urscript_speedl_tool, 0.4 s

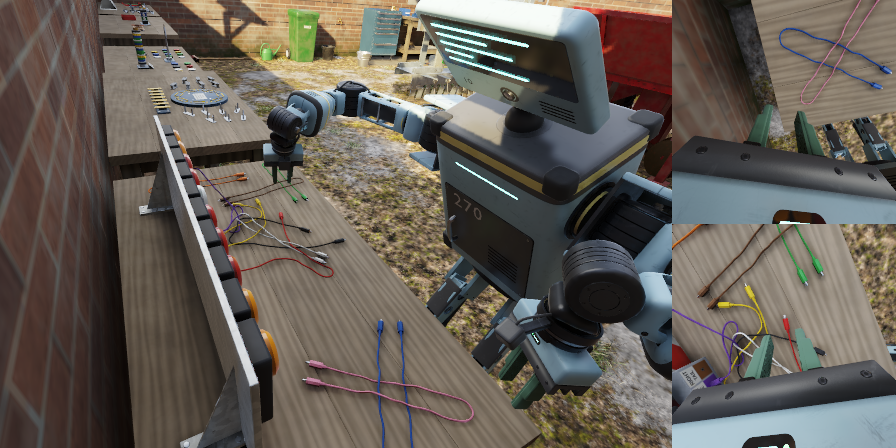R -120 533 994, -7 96 29, 97 0 22, 32. L 297 457 287, -8 100 -1, -5 1 100, 32. Base. Camera 686, 5 57 82, 100 -9 0

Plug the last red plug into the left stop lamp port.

speedl(in_tool([-0.004, 0.000, 0.017, 0.00, 0.06, 0.00]), a=5) # right
rq_move(181) # right
speedl(in_tool([0.000, 0.000, 0.000, 0.00, 0.00, 0.00]), a=5) # left
rq_move(181) # left
set_base([0.000, 0.000, 0.000])
